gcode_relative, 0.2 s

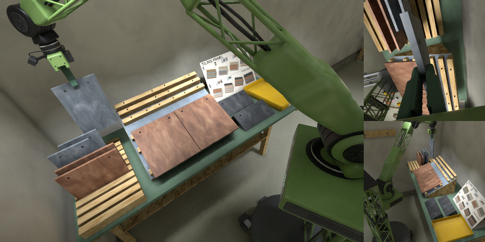R 978 266 425, 0 -1 -100, 89 -45 0, 9. Camera 248 541 712, 48 -59 -65, -84 -52 -15

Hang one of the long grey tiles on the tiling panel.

G91 G1 X-19.6 Y-39.0 Z6.3 A0.0 B0.0 C0.0 S0.0
